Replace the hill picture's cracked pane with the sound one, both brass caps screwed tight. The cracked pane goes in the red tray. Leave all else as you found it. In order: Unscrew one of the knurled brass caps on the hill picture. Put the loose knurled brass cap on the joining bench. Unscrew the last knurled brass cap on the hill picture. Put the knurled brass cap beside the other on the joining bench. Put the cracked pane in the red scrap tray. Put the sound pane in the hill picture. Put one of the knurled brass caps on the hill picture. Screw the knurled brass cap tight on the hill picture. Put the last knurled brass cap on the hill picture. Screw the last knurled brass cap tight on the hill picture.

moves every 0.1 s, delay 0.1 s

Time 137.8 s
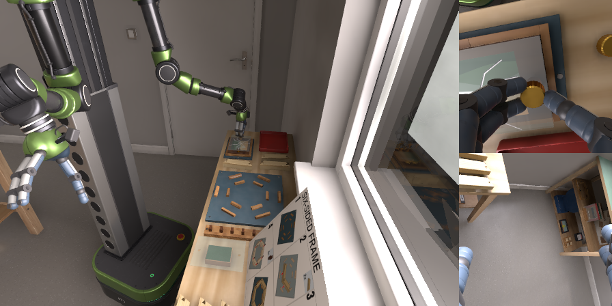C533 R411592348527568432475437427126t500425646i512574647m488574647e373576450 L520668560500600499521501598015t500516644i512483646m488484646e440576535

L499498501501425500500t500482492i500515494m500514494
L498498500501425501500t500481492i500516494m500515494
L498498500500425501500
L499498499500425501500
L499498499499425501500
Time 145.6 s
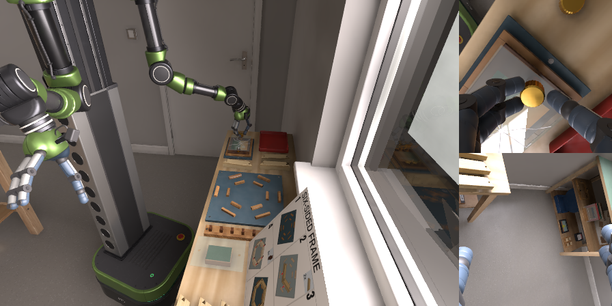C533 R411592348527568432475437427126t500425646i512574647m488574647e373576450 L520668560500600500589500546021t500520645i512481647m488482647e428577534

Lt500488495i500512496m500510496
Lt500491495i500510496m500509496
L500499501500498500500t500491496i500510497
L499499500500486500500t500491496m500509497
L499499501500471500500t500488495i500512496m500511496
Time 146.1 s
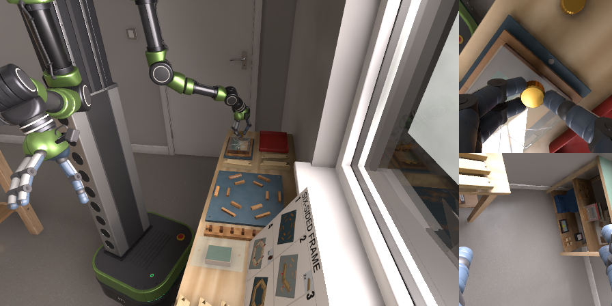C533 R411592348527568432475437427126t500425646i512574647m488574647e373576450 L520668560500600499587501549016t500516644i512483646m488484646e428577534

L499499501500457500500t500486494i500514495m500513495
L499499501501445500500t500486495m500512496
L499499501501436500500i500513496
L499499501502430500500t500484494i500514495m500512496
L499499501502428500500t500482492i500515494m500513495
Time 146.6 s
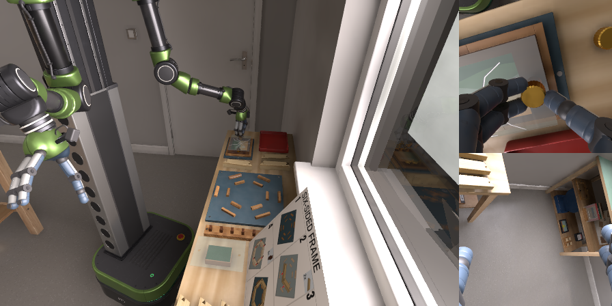C533 R411592348527568432475437427126t500425646i512574647m488574647e373576450 L520668560500600499531501595015t500516644i512484646m488485646e437576535

L499499501501427500500i500516493m500514494
L499498500501427501500i500515494m500513495
L498498500500427501500t500484493m500512495
L498498500500427501500
L498498499500426501500
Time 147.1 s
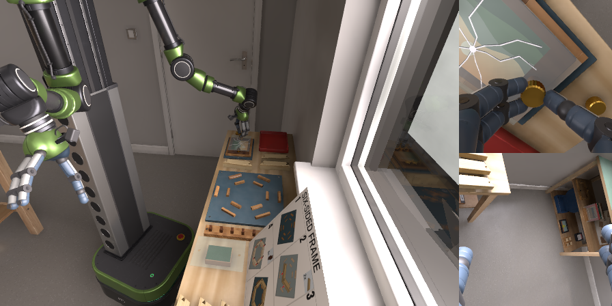C533 R411592348527568432475437427126t500425646i512574647m488574647e373576450 L520668560501600500443501582014t500516644i512484646m488486645e451573537

L499498499499426501500t500485494m500511496
L499498499499426501500
L500498499499427501500
L500498499499427501500
L500498499499427500500
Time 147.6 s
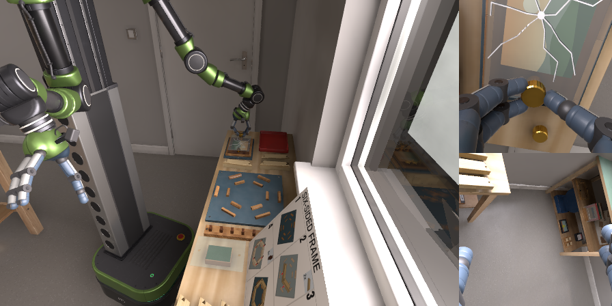C533 R411592348527568432475437427126t500425646i512574647m488574647e373576450 L519668560500600502401500484014t500517644i512484646m488486645e466566544

L501498499498426500500
L501498499498426499500t500485494i500513495m500510496
L502498499499426499500
L502498499499426499500
L502498500499426499500
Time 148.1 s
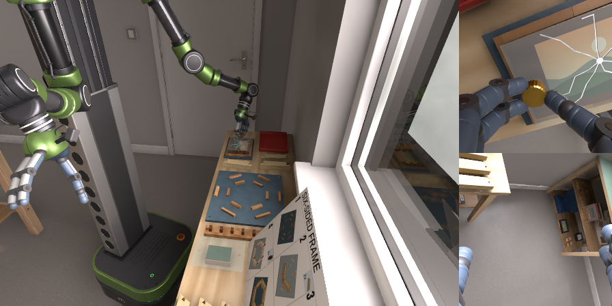C533 R411592348527568432475437427126t500425646i512574647m488574647e373576450 L519668560499600502462501407014t500517644i512484646m488486645e457570547

L502499500499426498500
L502499500499426498500
L502498501500426498500
L502498501500426498500
L501499501500426498500
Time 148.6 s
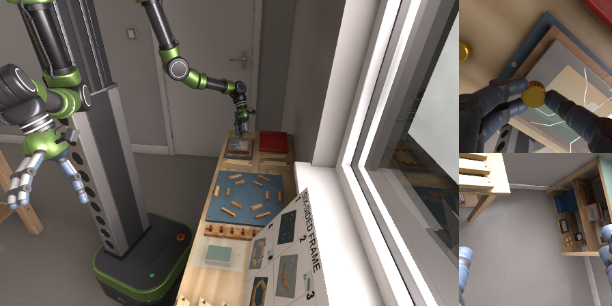C533 R411592348527568432475437427126t500425646i512574647m488574647e373576450 L520668560498600501559502420014t500517644i512484646m488486645e440575541

L501499502500430497500
L500499502501435498500
L500498502501449497500
L500497501501468497500
L501496501
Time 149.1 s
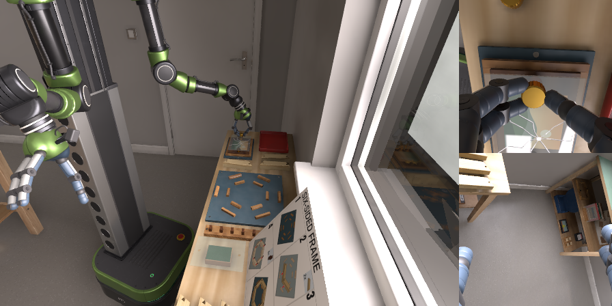C533 R411592348527568432475437427126t500425646i512574647m488574647e373576450 L520668560498600500599502485014t500517644i512484646m488486645e430577536

L500494501
L500494501
hold
Lt500486494m500509497
hold
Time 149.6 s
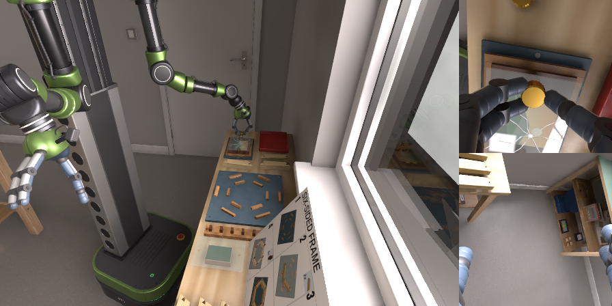C533 R411592348527568432475437427126t500425646i512574647m488574647e373576450 L520666560500600500600500493014t500516644i512484646m488486645e428577535

hold
L501491503
L504483509500499500500
L513481523t500485494i500514494m500510496
L521485537500498500500
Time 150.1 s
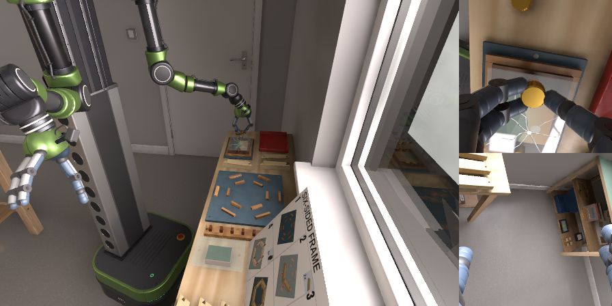C533 R411592348527568432475437427126t500425646i512574647m488574647e373576450 L522663563500600500600500494014t500516644i512484646m488486646e428577535

L528498548500497500500
L530511552500497500500
L525527543500497500500
L517536530500497500500
L508535516i500515494
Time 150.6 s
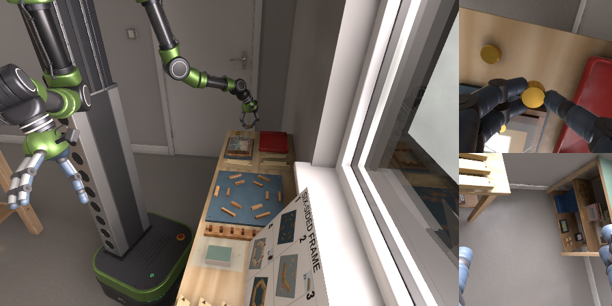C533 R411592348527568432475437427126t500425646i512574647m488574647e373576450 L533668580500600500600500497014t500516644i512484646m488486645e447573545

L502529507
L499521502
L499516500
L499510500
hold
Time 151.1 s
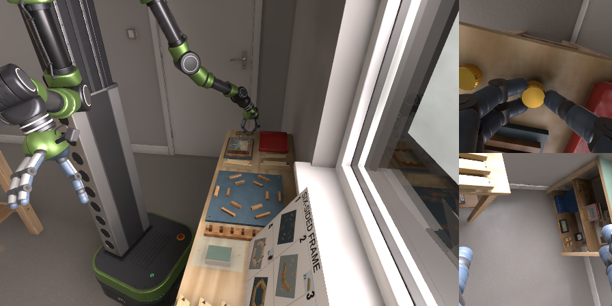C533 R411592348527568432475437427126t500425646i512574647m488574647e373576450 L534678582500600500600500498014t500516644i512484646m488486645e454570550

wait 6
L499499499
hold
hold
hold
Lt500489496i500512496m500508498
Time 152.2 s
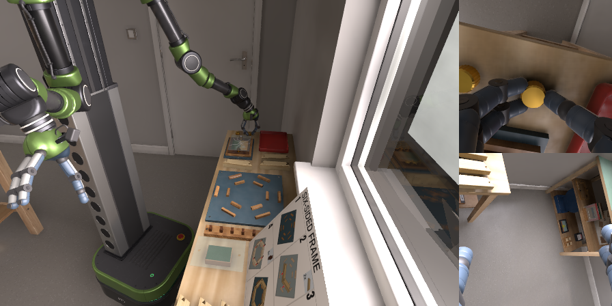C533 R411592348527568432475437427126t500425646i512574647m488574647e373576450 L534679582500600500600500498014t500516644i512484646m488486645e456570550

L499497500t500496499i500504499m500503499
L499491500t500501500i500499500m500499500
L499484500t500502500i500498500m500498500
L499474500t500503500i500497500m500497500
L498464499500501500500t500504500i500496500m500496500
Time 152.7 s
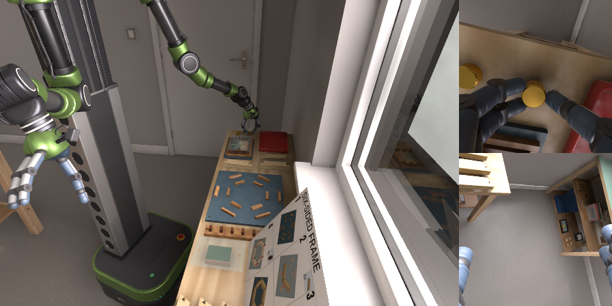C533 R411592348527568432475437427126t500425646i512574647m488574647e373576450 L534675582500600500600500498020t500519644i512481646m488483646e452571549

L499452500500502500500t500514501i500486500m500485500
L498443500500503500500t500521501i500480500m500478500
L498437500500504500500t500527501i500474500m500472501
L498435499500504500500t500528500i500472500m500471500
L497434498500505500500t500529500i500471500m500471500
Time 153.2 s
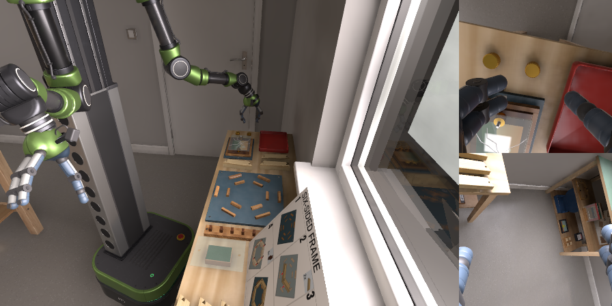C533 R411592348527568432475437427126t500425646i512574647m488574647e373576450 L534655582500600500600500495066t500543646i512459647m488459647e444574544

L495434496500505501500t500523500i500477500m500476500
L489436491499505501500
L483440484499505501500m500493499
L475452476
L471465471500503500500
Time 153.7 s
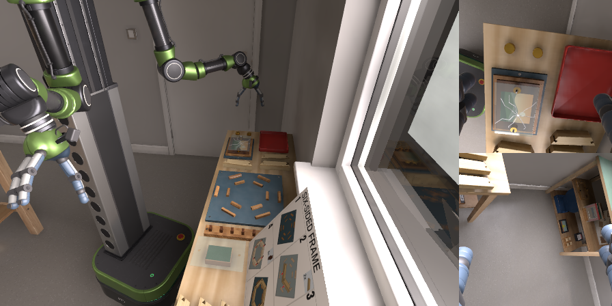C533 R411592348527568432475437427126t500425646i512574647m488574647e373576450 L529628577500600500599500488121t500570646i512432647m488431647e435576540

L472479472
L476489477500502500500
L484495486
hold
hold
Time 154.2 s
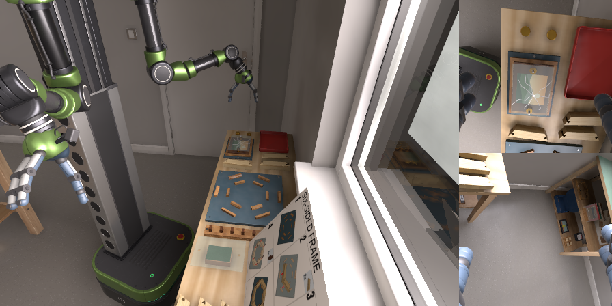C533 R411592348527568432475437427126t500425646i512574647m488574647e373576450 L521622569500600500599500486121t500570646i512432647m488431646e427577535

L499500499
hold
hold
B501496500
B505484500
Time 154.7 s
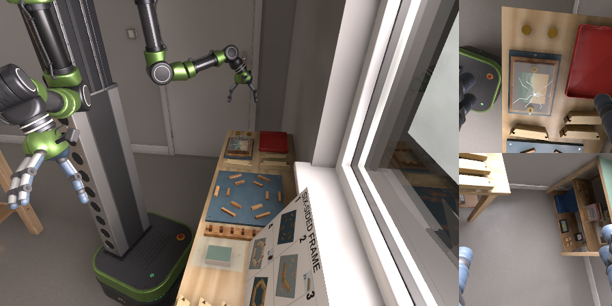C533 R411592348527568432475437427126t500425646i512574647m488574647e373576450 L521623569500600500599500485121t500570646i512432647m488431646e426577535

B509469500
B512458500
B513455500
B513459500
B509471500
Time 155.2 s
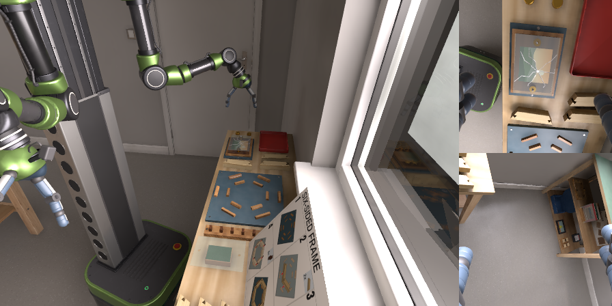C533 R407593327527568432475437427126t500425646i512574647m488574647e370576433 L518622548500600500599500485121t500570646i512432647m488431646e423577517

B504488500
hold
hold
hold
hold
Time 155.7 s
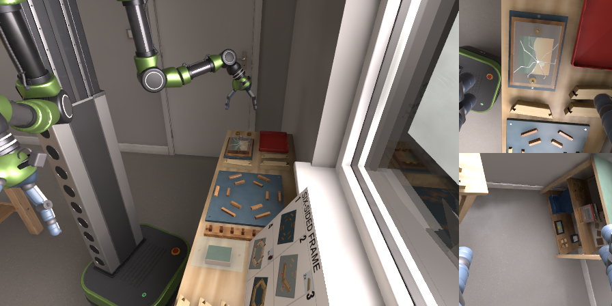C533 R408591326527568432475436427126t500425646i512574647m488574647e369575426 L518623546500600499599500486121t500570646i512432647m488431646e423577510

hold
hold
hold
hold
hold
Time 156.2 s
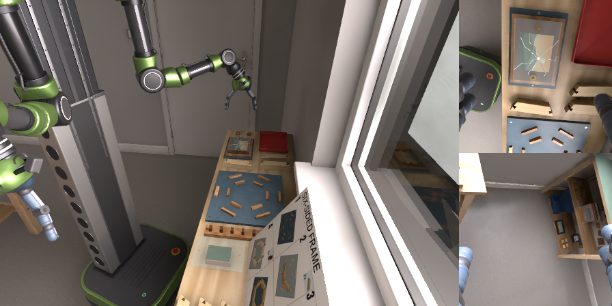C533 R407593322527568432475437426126t500425646i512574647m488574647e369576425 L517622543500600501599500485121t500570646i512432647m488431646e422577510

hold
hold
hold
hold
R499502499 L499500499
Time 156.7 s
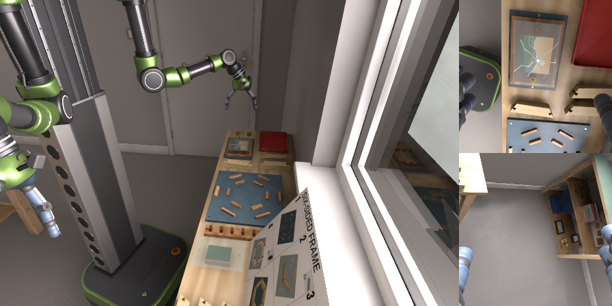C533 R407592323527568432475437427126t500425646i512574647m488574647e369576426 L517623544500600500599500485121t500570646i512432647m488431646e422577510

R499506500e500506500 L499505500e500506500
R499512501e500513500 L499513501e500513500
R499520501e500521500 L499521501e500521500
R499528501e500525502 L499528501e500525500
R499532500e499527502 L499531500e499527500
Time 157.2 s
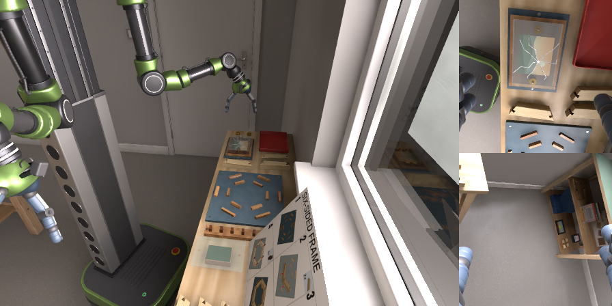C533 R407597323527568432475437427126t500425646i512574647m488574647e369579426 L517627544500600500599500485121t500570646i512432647m488431646e422580510

R499532500e500527502 L499531500e499528500
R499530500e500528501 L499529500e499528500
R498528500e500528500 L499528500e500528500
R498527500e500528500 L499527500e500528500
R499527500e500528500 L499527500e500528500
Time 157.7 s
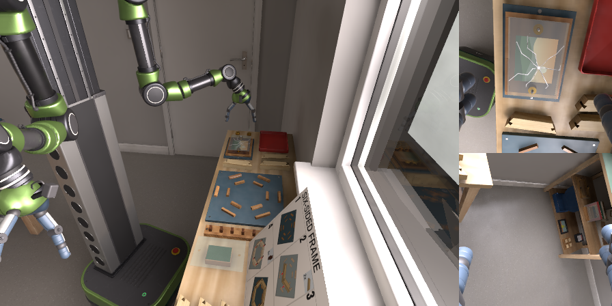C533 R407610323527568432475437427126t500425646i512574647m488574647e369590427 L517640544500600500599500485121t500570646i512432647m488431646e422592510

R499527500e500528500 L499527500e500528500
R499528500e500528500 L499527500e500528500
R499528500e500528500 L499527500e500528500
R499527500e500528499 L499526500e500528500
R499527500e500528500 L499527500e500528500
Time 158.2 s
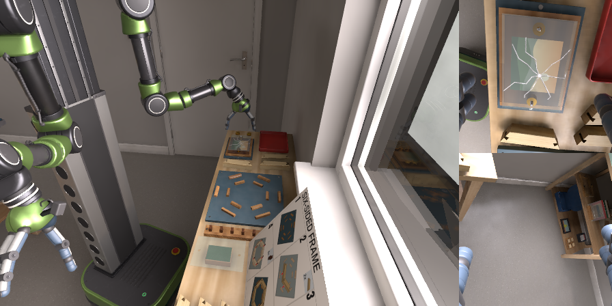C533 R407622323527568432475437427126t500425646i512574647m488574647e369603426 L517652544500600500599500485121t500570646i512432647m488431646e422605510

R499525500e500528499 L499525500e500528500
R499520500e501528497 L499520500e501528500
R499513500e501520497 L499513500e501520500
hold
hold
